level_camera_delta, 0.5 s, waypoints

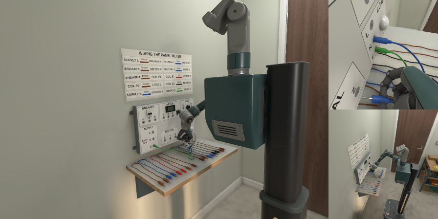R 86 397 1125, -56 81 21, 74 37 57, 1, tips 17 35 106, 24 56 108, 7 45 62, -10 43 55, -22 42 50. Base. Camera 474, -1 15 99, 100 6 0

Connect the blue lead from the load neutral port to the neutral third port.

R497507509500509501499t503512494i497489494m500499501r500500500l501499501 B500500500
